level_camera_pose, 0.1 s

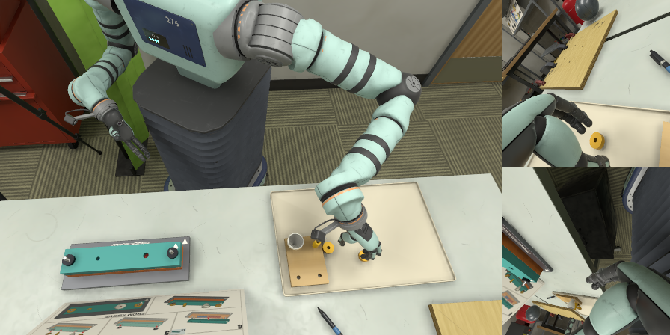R -289 659 431, 56 -24 -79, 42 91 1, 81, tips 13 -10 103, 18 89 104, 3 90 105. L 261 699 186, -1 100 0, -88 -1 48, 41, tips 12 -13 104, 17 -66 105, 3 -66 105. Base. Camera 792, 3 87 50, 100 -3 0
R428665358556476421542591501081t500500500i500500500m500500500 L565675297499600500412499548041t500500500i500500500m500500500 B500500500

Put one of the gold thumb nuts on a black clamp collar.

R428665358556475421541591501081 L575678297499600500408499539041
